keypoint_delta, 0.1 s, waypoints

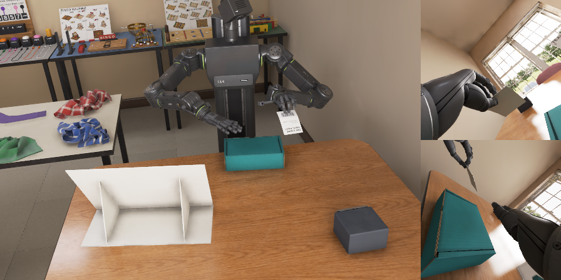R 1 798 1514, 31 92 -24, 73 -39 -56, 25, tips 47 87 63, 22 120 82, 4 129 86, -15 122 82, -33 101 74. L 252 734 1566, 16 47 -87, -9 88 47, 0, tips 12 -33 104, 20 -41 102, 4 -41 101, -11 -62 102, -23 -63 92. Base. Camera 1666, -4 47 88, 100 8 0

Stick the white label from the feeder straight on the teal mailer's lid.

R507533496497501503504498500t500500500i500499501r500500500l499502497 L427505490474500497472500497t501477488i497506496m500509495 B499500501
